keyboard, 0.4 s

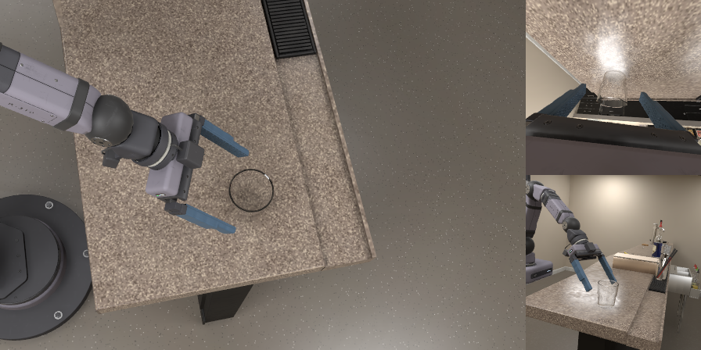R 66 1003 328, 69 72 -11, 15 0 99, 128. Camera 2146, 11 94 33, 99 -12 0

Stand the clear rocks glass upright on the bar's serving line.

> d20 f37 s3
